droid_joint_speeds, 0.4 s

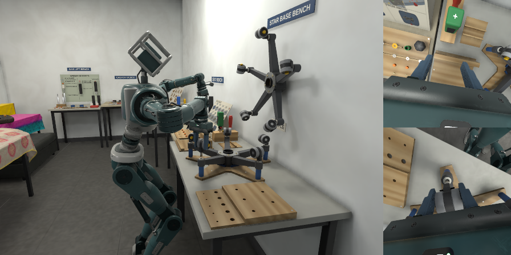R joints 85 83 -79 142 -87 94 -156, 281 -287 162, 1 0 -100, -58 82 0, 50. L joints 111 65 -93 106 -88 91 -139, 475 322 276, 28 0 -96, 0 -100 0, 64. Torso joints 344. Base. Camera 29 -1299 500, 19 95 -23, 98 -20 0

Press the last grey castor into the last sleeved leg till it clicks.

[-0.04, 0.03, -0.02, 0.00, -0.03, -0.05, -0.04, 0.64, 0.00, 0.00, 0.00, 0.00, 0.00, 0.00, 0.00, 0.42, 0.000, 0.000, 0.000, 0.000]
